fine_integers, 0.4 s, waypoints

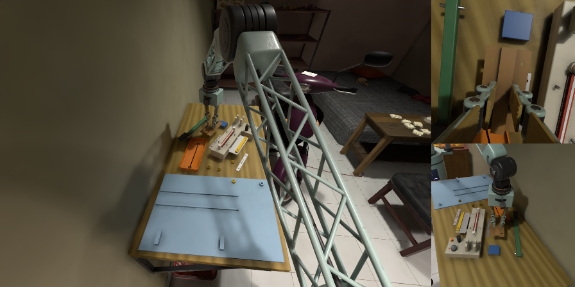R 964 321 102, 2 1 -100, -42 -91 -1, 25. Camera 63 217 760, 73 6 -68, 9 -100 0
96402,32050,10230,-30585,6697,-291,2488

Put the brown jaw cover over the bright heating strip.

90126,24541,12777,-30681,6717,-14,1788
